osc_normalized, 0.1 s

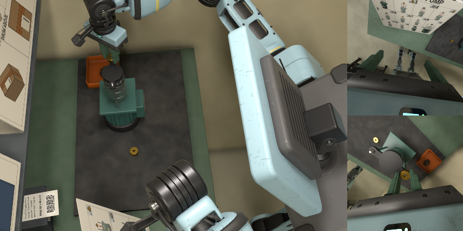R 505 -505 266, 0 0 -100, 68 -73 0, 25. L 442 122 460, 0 0 -100, 0 -100 0, 110. Base. Camera 488 421 1337, -9 -54 -84, -98 22 -4

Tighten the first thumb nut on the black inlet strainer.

[0.000, 0.000, 0.000, -0.003, 0.002, -0.094, 0.28, 0.000, 0.000, 0.000, 0.000, 0.000, 0.000, -1.00, 0.000, 0.000, 0.000]
